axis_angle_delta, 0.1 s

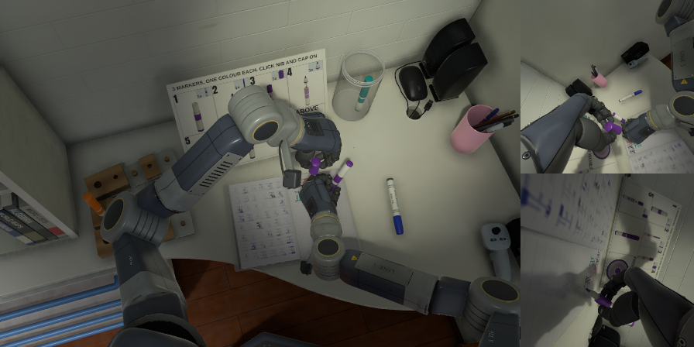R 551 21 51, 73 -43 -53, 50 87 -1, 13, tips 15 32 124, 23 61 125, 7 60 126, -10 43 56, -22 42 51. L 499 75 274, -1 0 -100, -50 87 0, 11, tips 16 -34 125, 24 -61 125, 6 -58 125, -11 -43 56, -22 -42 51. Base. Camera 98 96 1132, 38 8 -92, 23 -97 1

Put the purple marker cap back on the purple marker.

right position: 0.0 0.0 0.2; gripper: 0.0; thumb: 0.0 1.4 -0.4; index: 0.0 -0.5 -0.1; middle: -0.1 -0.8 -0.3; ring: 0.0 0.0 0.0; little: 0.0 0.0 0.0
left position: 0.0 0.0 0.0; gripper: 0.0; thumb: 0.0 -1.1 -0.3; index: -0.2 0.8 -0.2; middle: -0.1 0.4 -0.1; ring: 0.0 0.0 0.0; little: 0.0 0.0 0.0
base: 0.0 0.0 0.0
